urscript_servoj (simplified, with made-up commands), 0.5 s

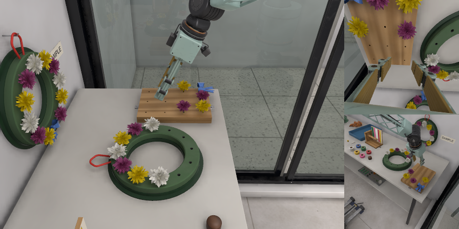R joints 43 48 72 24 42 -52, 866 -648 104, 43 -3 -90, 11 99 2, 68. Torso joints 55. Base. Camera 812 238 655, 2 -80 -61, -100 -2 -1
servoj([0.7451, 0.8329, 1.2637, 0.4130, 0.7332, -0.8993])
rq_move(156)
set_torso([0.055])
set_base([0.000, 0.000, 0.0000])

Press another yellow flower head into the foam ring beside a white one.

servoj([0.8008, 0.8293, 1.2756, 0.2326, 0.6388, -0.4927])
